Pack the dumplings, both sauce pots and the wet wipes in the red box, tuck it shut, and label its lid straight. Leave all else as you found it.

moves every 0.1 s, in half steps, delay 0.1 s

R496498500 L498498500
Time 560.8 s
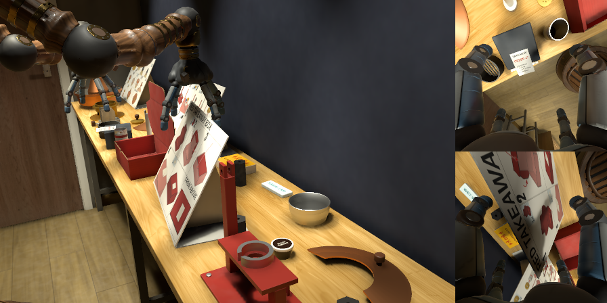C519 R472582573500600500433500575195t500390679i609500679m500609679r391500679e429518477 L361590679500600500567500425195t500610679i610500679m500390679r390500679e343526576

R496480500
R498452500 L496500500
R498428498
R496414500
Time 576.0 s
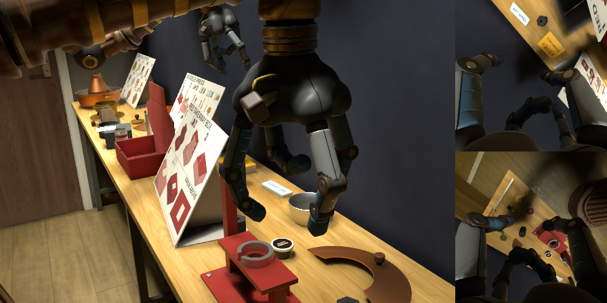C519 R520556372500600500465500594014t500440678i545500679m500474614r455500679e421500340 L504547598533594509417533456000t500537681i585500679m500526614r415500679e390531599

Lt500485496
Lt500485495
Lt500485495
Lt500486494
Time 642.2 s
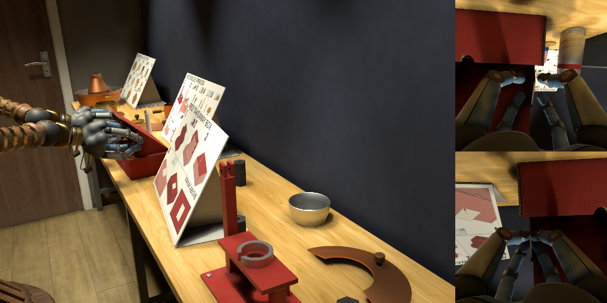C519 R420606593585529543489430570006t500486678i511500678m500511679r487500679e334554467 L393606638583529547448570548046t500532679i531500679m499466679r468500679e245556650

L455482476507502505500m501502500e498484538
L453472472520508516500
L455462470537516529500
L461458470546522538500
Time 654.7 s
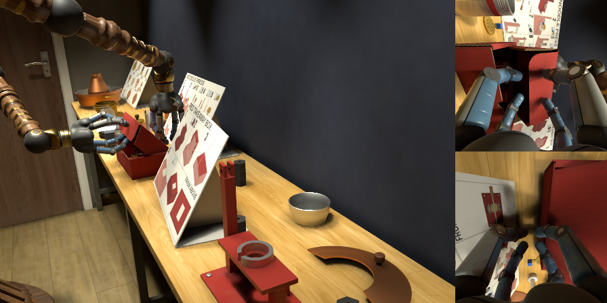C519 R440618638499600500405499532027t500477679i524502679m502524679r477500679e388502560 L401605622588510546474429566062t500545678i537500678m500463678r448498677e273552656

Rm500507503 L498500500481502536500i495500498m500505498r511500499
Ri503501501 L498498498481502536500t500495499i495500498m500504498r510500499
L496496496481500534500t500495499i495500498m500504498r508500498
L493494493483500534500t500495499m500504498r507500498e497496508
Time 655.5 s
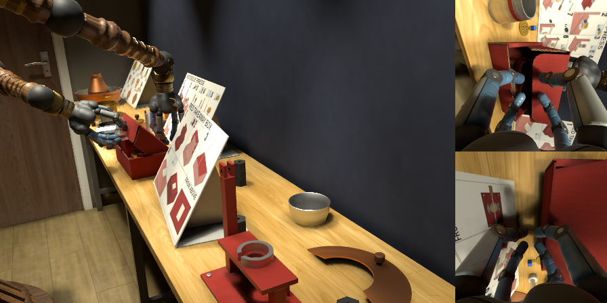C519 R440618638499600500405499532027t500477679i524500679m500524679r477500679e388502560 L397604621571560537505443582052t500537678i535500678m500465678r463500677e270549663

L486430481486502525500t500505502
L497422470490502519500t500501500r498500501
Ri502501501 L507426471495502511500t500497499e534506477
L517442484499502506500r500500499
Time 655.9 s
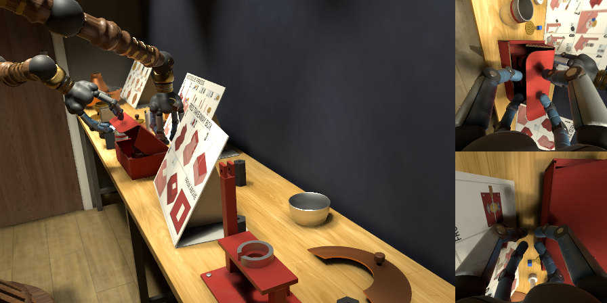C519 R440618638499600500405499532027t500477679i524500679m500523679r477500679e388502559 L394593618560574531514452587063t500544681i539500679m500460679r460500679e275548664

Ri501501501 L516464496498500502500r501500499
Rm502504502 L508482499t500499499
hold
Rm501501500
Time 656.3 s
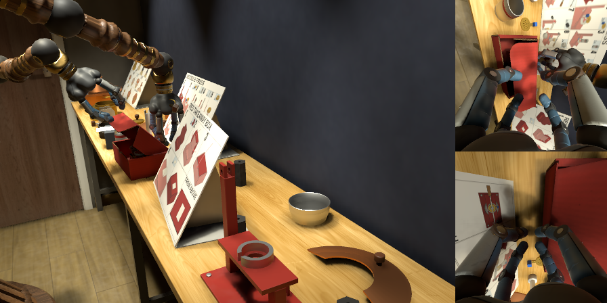C519 R440619638499600500405499532030t500477679i524501680m500526681r477500679e388503559 L398583615557577529516455588060t500540679i539500679m500460679r460500679e279548661

Rm501500500
Ri499500500m501499500
Rm501499499
Rm501499499 L500500498
Ri500500499m501499499 L500500496
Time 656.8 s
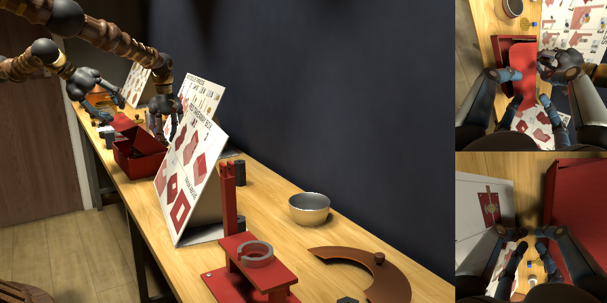C519 R439620638499600500405500532028t500477679i523500680m500525680r477500679e388503558 L397582615557577529516455588060t500540679i539500679m500460679r460500679e279548661

hold
Rm501499500
hold
Ri501499500 L500500500
Ri501499501m500499500 L515504505
L531510509500496500500
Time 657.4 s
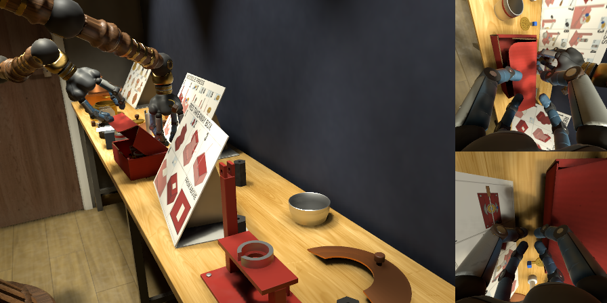C519 R439620637500600500405500532027t500477679i522500678m501523679r477500679e388503558 L398583615557577529516455588060t500540679i539500679m500460679r460500679e279548661

Ri501500501 L531522511
L523534508500498502500
L519538508
Ri501501500 L519538510
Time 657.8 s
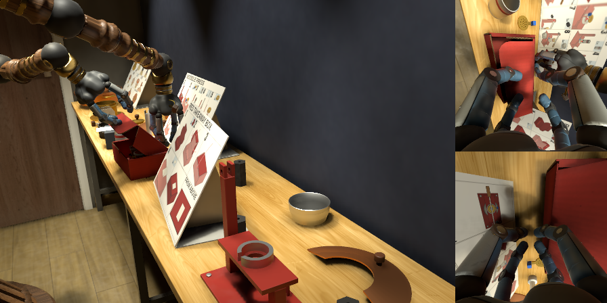C519 R440620637500600500405500532026t500477679i522499679m500522679r477500679e388503558 L404588618556577530515455588060t500540679i539501679m500461679r460500679e283548659

L515538509502502496500i500499500
L506536503501502494500i501499500
Ri502501501 L498532500503500494500
Rm500501500 L492530497503500492500
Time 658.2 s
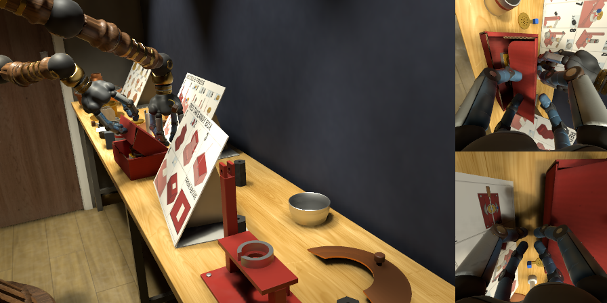C519 R439620637500600500405500532026t500477679i522499678m500522679r477500679e388503558 L407595619557576530515454588059t500540679i539500679m500461679r460500679e282548659

L489528495503500492500
Ri502502501 L489526493503498494500
L494516497504498496500m499499501
L498506498
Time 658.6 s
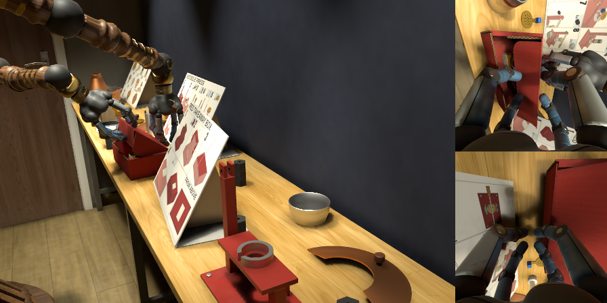C519 R439620637500600500405500532026t500477679i523499679m500523679r477500679e388503558 L405601618561573532512452587060t500540679i540500679m501461679r460500679e279550658

hold
Lt500499500
Ri502502500 L498500500
L494510497505500491500
L487520493509500485500m498499500r500500501
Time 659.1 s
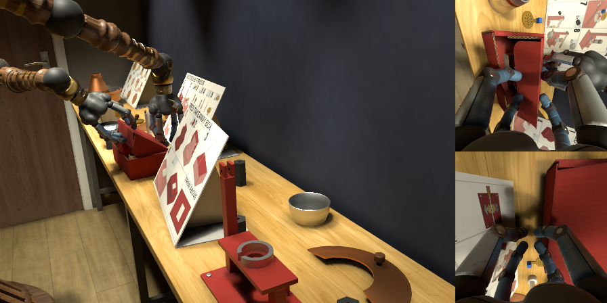C519 R440620637500600500405500531026t500477679i523500679m500523679r477500679e388503559 L405602618561572532512451586060t500540679i540500679m501460679r460500679e278550658

L483526492510500481500
Ri502502501 L483526492510500481500
L483526490i500501500
L483522490500498500500m498500500r501500499e491506487
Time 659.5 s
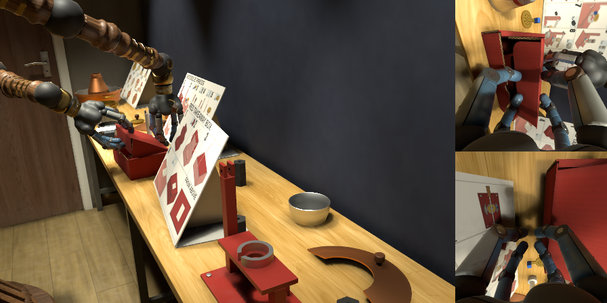C519 R439620637500600500405500531026t500477679i523500679m500523679r477500679e388503558 L402607617570562536506444583061t500540679i540499679m501459679r459500680e274551658

L483516490493498515500i499501500r502499499e497506488
L483508490486500525500i499501500m497502500e505502491
L485514489485500530500r502499499
L487522491485500528500t500498499m500501500
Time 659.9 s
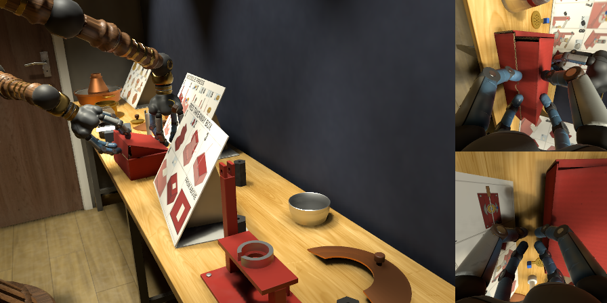C519 R439620637500600499405500532026t500477679i523501679m500523679r477500679e388503559 L399611615564569534510449585062t500541679i540500679m499459679r459501679e273552656

Ri500500501 L491524493490500519500m502500500r503498499
L494522497493500511500t500499500r503497499
L496522498497500508500t500501500
L498520500499500506500r504497499
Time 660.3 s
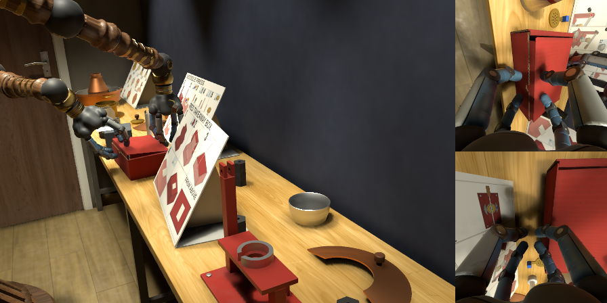C519 R439620637500600499405500532026t500477679i524501680m500523679r477500679e388503559 L397616614553580528517457589059t500539678i540500679m499460679r459502679e275552654

Ri499499499 L498514498r504497499
hold
hold
Lr504497499
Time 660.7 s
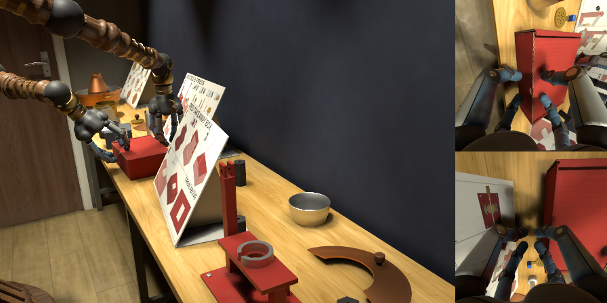C519 R439620637500600500405500532026t500477679i523500679m500523679r477500679e388503559 L396619614551582527518459590060t500540679i540500679m500460679r459500679e275552654

R498494496t500498500i503500500m500502500r498500500 L498496498t500499500i498500500m500503500r505498499
R502480500500498500500t500492500i508500500m500508500r492500500 L489480495t500493500i492500500m500508500r509499500
R507458505500496500500t500490500i511500500m500510500r490500500e510474503 L481460490t500489500i488500500m500513500r512500500
R502424504 L477436486t500489500i488500500m500511500r510501500
R500396500m500505500 L477420490t500496501i494500500r506501500
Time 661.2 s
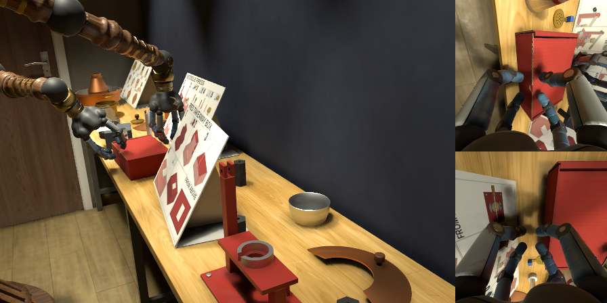C519 R440617638500600500405500531036t500472679i527500679m500527679r473500679e390500558 L395617613551582527518459589051t500536679i535500679m500465679r466499679e274552655

R512386495502498498500 L481406512502502498500t500496500i496500500r503501500e493488527
R524392496503498494500 L484402540503504494500t500497499i495500498m500506498r505500498
R534424499505500491500 L481430572503506488500t500498500i499500500m500501500r501500500
R536460500505500491500 L476468599505508485500t500499500
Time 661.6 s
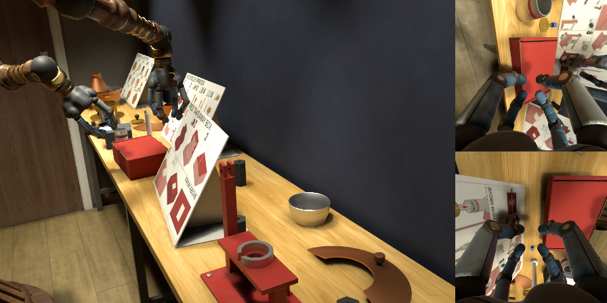C519 R444593638503600501404503529047t500467679i534500679m500534679r467500679e402489546 L390596615553580527519458589032t500527679i525500679m500475679r474500679e272549662

R526484501503500494500e503488506 L469490618506508483500e421444596
R510492499 L464498624506508481500m500499500e407438592
R500496498 L462500624508510479500e402432582
L462500624508510479500e402430570
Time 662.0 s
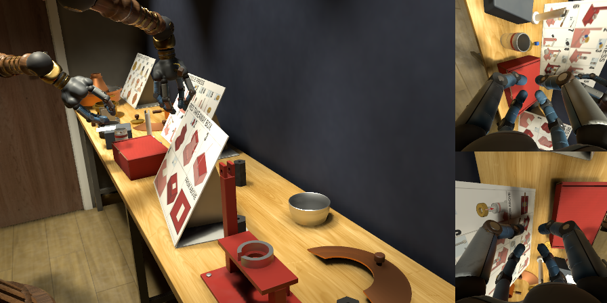C519 R450588639508600504405506529048t500467679i534500679m500534679r467500679e404486544 L385592639565572526518452586031t500526679i525500679m500475679r474500679e255537682

L464500624508510481500e405434552
L466500624508510481500e407444535
L466500622508510479500
L466502620508508481500
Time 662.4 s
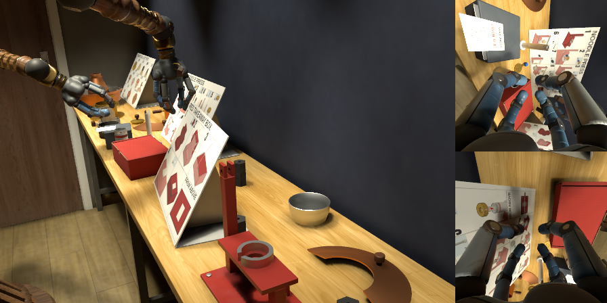C519 R449588639508600504405507529048t500467679i534500679m500534679r467500679e404486544 L378592664575561525517445582031t500526679i526500679m500475679r474500679e233523694

L472500599508506483500
L479498570507504487500
L488498539503502492500
L495498515
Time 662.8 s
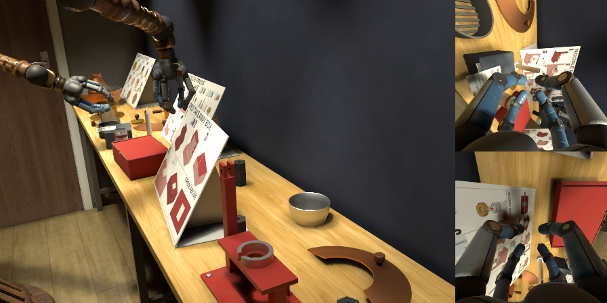C519 R449588639508600504405507529048t500467679i534500679m500534679r467500679e404486544 L372592687584549524514439578031t500526679i526500679m500475679r474500679e218518693

R500498496
hold
hold
hold
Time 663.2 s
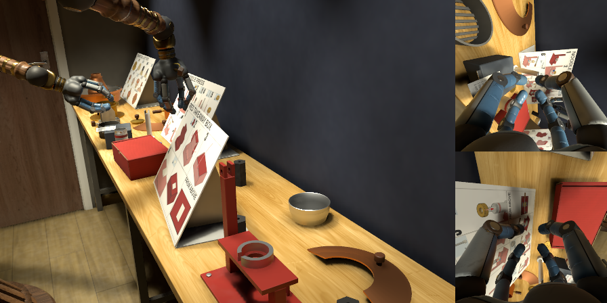C519 R450588639508600504405506529048t500467679i534500679m500534679r467500679e404486544 L371592691585547524513438577031t500526679i526500679m500475679r474500679e216519692

hold
R498496496 L500496496
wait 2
R500498496
hold
B498500500
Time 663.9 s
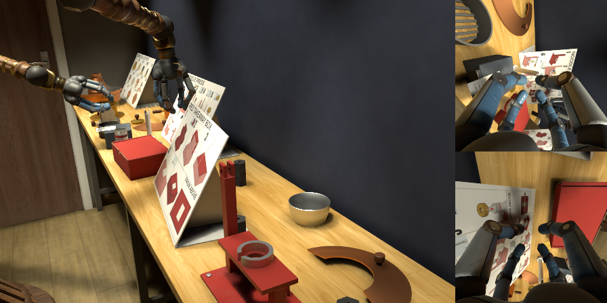C519 R450588639508600504405507529048t500467679i534500679m500534679r467500679e405486544 L371592691585547524513438577031t500526679i526500679m500475679r474500679e216519692

R498498496 B489500500
B474500500
B462500500
B458500500
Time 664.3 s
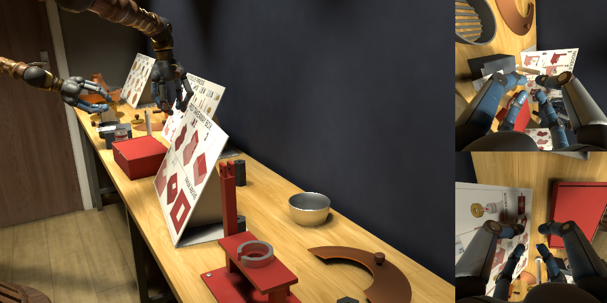C519 R446589637507600503405506529048t500467679i534500679m500534679r467500679e400485541 L368593689585547524513438577031t500526679i526500679m500475679r474500679e211519690

B464500500
B478500500
hold
hold
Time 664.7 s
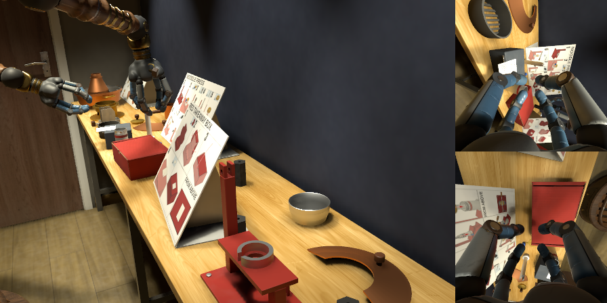C519 R430586629509600504405507529048t500467679i534500679m500534679r467500679e386486535 L351590681586546524512437577031t500526679i526500679m500475679r474500679e198519683

hold
hold
hold
hold
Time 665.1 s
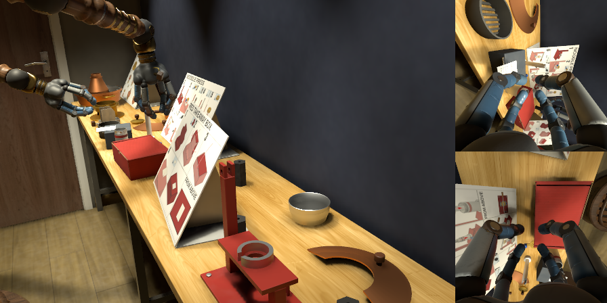C519 R433589630507600503405506529048t500467679i534500679m500534679r467500679e387486535 L355593683585547524513438577031t500526679i526500679m500475679r474500679e199519684

hold
hold
hold
hold
